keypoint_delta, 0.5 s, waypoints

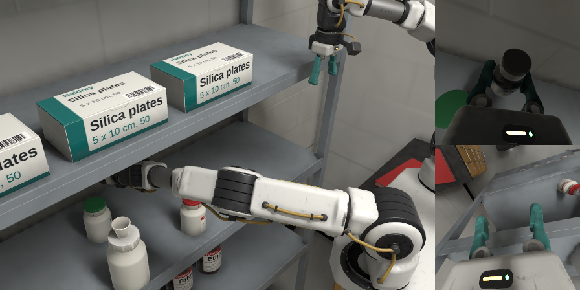R 271 425 970, 0 100 0, -71 0 -70, 72. L -317 677 906, -71 37 60, 65 0 76, 40. Camera 1889, 0 55 83, 100 0 0

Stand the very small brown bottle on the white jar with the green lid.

R500500500501500500501500500 L499487443459499461488500461
